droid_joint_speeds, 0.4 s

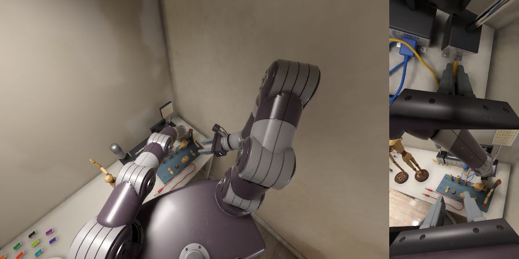R joints 40 6 37 136 84 49 0, 303 -174 311, 43 62 -66, 83 -56 1, 41. L joints -35 93 3 44 121 -22 120, 600 -107 43, 55 0 -84, 45 -85 29, 11. Torso joints 816. Base. Camera 11 -27 921, 54 -19 -82, -34 -94 0

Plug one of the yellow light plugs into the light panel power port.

[0.00, 0.00, 0.00, 0.00, 0.00, 0.00, 0.00, 0.57, 0.02, 0.06, -0.05, -0.04, 0.07, -0.01, -0.09, 1.00, 0.000, 0.000, 0.000, 0.000]
